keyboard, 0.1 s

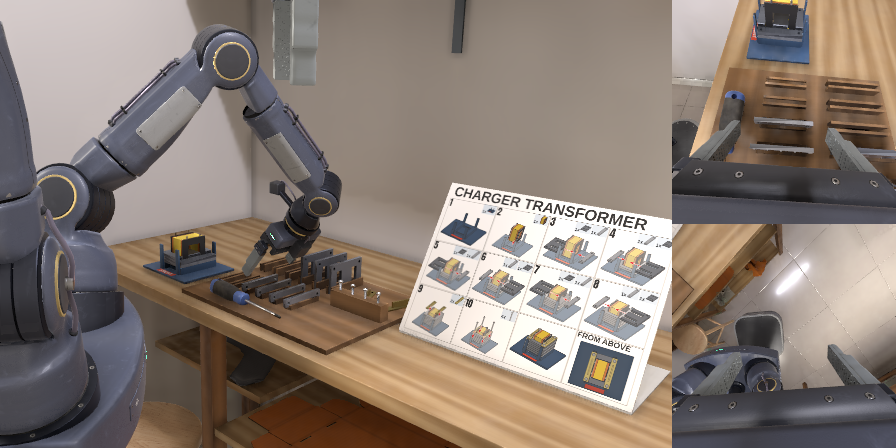R -39 12 614, 0 100 0, 20 0 -98, 110. L -124 418 1306, -48 76 44, 68 0 74, 110. Base. Camera 493, 1 25 97, 100 -3 0

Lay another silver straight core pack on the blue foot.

-
